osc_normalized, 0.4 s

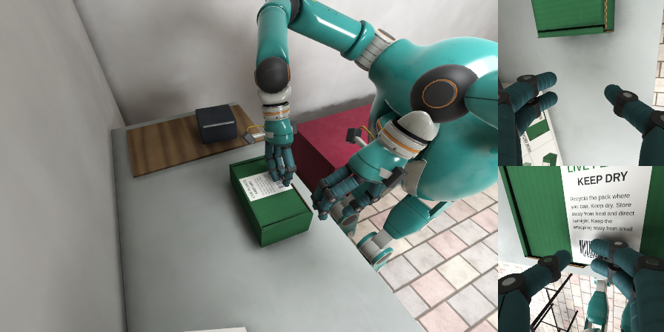R 519 -1 96, 1 38 -92, -3 -92 -38, 19, tips 0 -19 146, 12 17 147, -12 18 147. L 504 161 162, 39 -6 -92, -90 16 -40, 49, tips 0 34 146, 12 -33 147, -12 -33 147. Base. Camera 755 340 530, -29 -66 -70, -92 40 0

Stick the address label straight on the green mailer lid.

[-0.003, -0.170, -0.040, 0.000, 0.000, 0.000, 0.68, 0.000, 0.000, 0.000, 0.000, 0.000, 0.000, 0.000, 0.000, 0.000, 0.000, 0.000, 0.000, 0.000, 0.000, 0.000, 0.21, 0.000, 0.000, 0.000, 0.000, 0.000, 0.000, 0.000, 0.000, 0.000, 0.000, 0.000, 0.000]
